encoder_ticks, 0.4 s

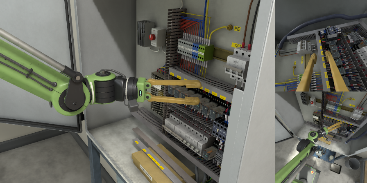R joints 6 8 129 -91 33 1, 766 -218 346, 77 -64 0, 0 0 -100, 33. Torso joints 178. Camera 274 -699 651, 49 77 -41, 84 -54 0
2118,2134,3516,1014,2429,2064,33,178

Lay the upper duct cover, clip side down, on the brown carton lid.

2117,2141,3517,995,2429,2084,33,178
